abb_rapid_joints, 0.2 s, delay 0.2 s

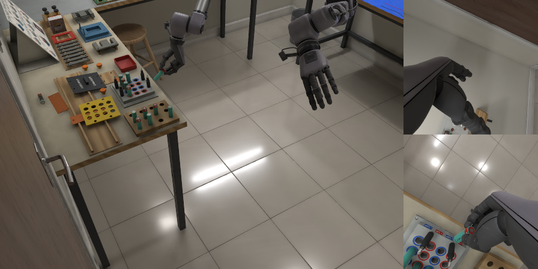R joints -43 -5 103 -16 -48 -130, 135 -323 881, 57 -54 -63, -43 45 -78, 11, tips 15 33 124, 21 59 126, 5 59 125, -12 42 56, -28 39 51. L joints -10 20 122 159 57 -169, 480 333 1126, 34 53 -78, -92 2 -39, 96, tips 15 12 123, 26 -105 124, 5 -106 125, -16 -106 122, -40 -102 103. Torso joints 706. Base. Camera 1366 306 1778, -68 -25 -69, -33 94 -2
T_ROB_R: MoveAbsJ [-43.3,-5.4,102.5,-16.5,-48.5,-129.6], vmax, fine, tool0;
T_ROB_R: g_MoveTo 10.8;
T_ROB_R: Set_thumb [15.2,33.0,124.1];
T_ROB_R: Set_index [21.5,58.6,125.6];
T_ROB_R: Set_middle [5.0,59.0,125.1];
T_ROB_R: Set_ring [-11.7,42.1,55.7];
T_ROB_R: Set_little [-27.5,39.2,51.1];
T_ROB_L: MoveAbsJ [-9.9,19.9,122.1,158.8,56.6,-169.3], vmax, fine, tool0;
T_ROB_L: g_MoveTo 96.0;
T_ROB_L: Set_thumb [15.0,12.0,123.1];
T_ROB_L: Set_index [25.9,-105.4,124.4];
T_ROB_L: Set_middle [5.0,-106.2,125.3];
T_ROB_L: Set_ring [-16.1,-106.3,121.7];
T_ROB_L: Set_little [-39.7,-102.0,103.2];
Set_torso [705.8];
Set_base [0.0,0.0,0.0];

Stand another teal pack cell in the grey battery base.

T_ROB_R: MoveAbsJ [-42.9,21.8,120.8,29.1,-76.9,-114.9], vmax, fine, tool0;
T_ROB_R: g_MoveTo 0.0;
T_ROB_R: Set_thumb [16.0,43.9,120.8];
T_ROB_R: Set_index [21.0,53.1,123.5];
T_ROB_R: Set_middle [5.0,53.4,123.4];
T_ROB_R: Set_ring [-11.5,41.7,56.4];
T_ROB_R: Set_little [-27.3,39.2,51.0];
T_ROB_L: MoveAbsJ [-9.9,19.7,122.1,158.7,56.5,-169.4], vmax, fine, tool0;
Set_base [0.1,0.1,0.0];
